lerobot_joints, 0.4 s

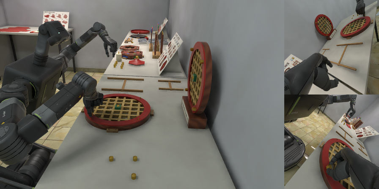R joints 104 65 -60 120 121 -78 -32, 422 -177 57, 0 5 -100, -1 100 5, 3, tips 16 34 124, 16 59 126, 6 45 62, -11 42 56, -22 42 51. L joints 122 100 -62 99 123 -89 -31, 402 473 154, 13 -11 -99, -75 64 -17, 27, tips 15 -18 124, 15 -76 125, 6 -44 74, -10 -40 66, -22 -39 60. Torso joints 72. Base. Camera 668 -1014 547, -2 91 -42, 100 4 4
{"right_j1.pos": 104.4, "right_j2.pos": 65.1, "right_j3.pos": -60.0, "right_j4.pos": 120.5, "right_j5.pos": 121.3, "right_j6.pos": -78.2, "right_j7.pos": -31.9, "right_grip.pos": 3, "right_thumb_x.pos": 16.0, "right_thumb_y.pos": 34.1, "right_thumb_z.pos": 124.3, "right_index_x.pos": 16.3, "right_index_y.pos": 59.4, "right_index_z.pos": 125.7, "right_middle_x.pos": 6.2, "right_middle_y.pos": 45.2, "right_middle_z.pos": 62.2, "right_ring_x.pos": -10.6, "right_ring_y.pos": 42.4, "right_ring_z.pos": 55.9, "right_little_x.pos": -22.1, "right_little_y.pos": 42.1, "right_little_z.pos": 51.1, "left_j1.pos": 122.3, "left_j2.pos": 100.5, "left_j3.pos": -62.4, "left_j4.pos": 98.9, "left_j5.pos": 122.6, "left_j6.pos": -89.3, "left_j7.pos": -31.1, "left_grip.pos": 28, "left_thumb_x.pos": 15.1, "left_thumb_y.pos": -18.1, "left_thumb_z.pos": 124.4, "left_index_x.pos": 14.7, "left_index_y.pos": -75.7, "left_index_z.pos": 125.3, "left_middle_x.pos": 6.2, "left_middle_y.pos": -43.7, "left_middle_z.pos": 74.1, "left_ring_x.pos": -10.0, "left_ring_y.pos": -39.9, "left_ring_z.pos": 66.0, "left_little_x.pos": -21.5, "left_little_y.pos": -39.2, "left_little_z.pos": 59.7, "t1.pos": 72.4, "forward.pos": 0.0, "left.pos": 0.0, "turn_left.pos": 0.0}

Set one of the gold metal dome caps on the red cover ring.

{"right_j1.pos": 103.3, "right_j2.pos": 65.5, "right_j3.pos": -60.3, "right_j4.pos": 121.0, "right_j5.pos": 120.5, "right_j6.pos": -77.3, "right_j7.pos": -32.5, "right_grip.pos": 0, "right_thumb_x.pos": 17.1, "right_thumb_y.pos": 44.1, "right_thumb_z.pos": 121.3, "right_index_x.pos": 17.3, "right_index_y.pos": 49.7, "right_index_z.pos": 122.5, "right_middle_x.pos": 6.1, "right_middle_y.pos": 44.7, "right_middle_z.pos": 62.9, "right_ring_x.pos": -10.8, "right_ring_y.pos": 42.6, "right_ring_z.pos": 55.6, "right_little_x.pos": -21.7, "right_little_y.pos": 42.1, "right_little_z.pos": 51.0, "left_j1.pos": 122.3, "left_j2.pos": 100.5, "left_j3.pos": -62.4, "left_j4.pos": 98.9, "left_j5.pos": 122.6, "left_j6.pos": -89.3, "left_j7.pos": -31.1, "left_grip.pos": 28, "left_thumb_x.pos": 15.2, "left_thumb_y.pos": -17.6, "left_thumb_z.pos": 124.4, "left_index_x.pos": 14.6, "left_index_y.pos": -75.6, "left_index_z.pos": 125.3, "left_middle_x.pos": 6.2, "left_middle_y.pos": -43.8, "left_middle_z.pos": 74.3, "left_ring_x.pos": -10.0, "left_ring_y.pos": -39.9, "left_ring_z.pos": 65.6, "left_little_x.pos": -20.6, "left_little_y.pos": -39.5, "left_little_z.pos": 58.9, "t1.pos": 72.4, "forward.pos": 0.2, "left.pos": 0.3, "turn_left.pos": 0.0}
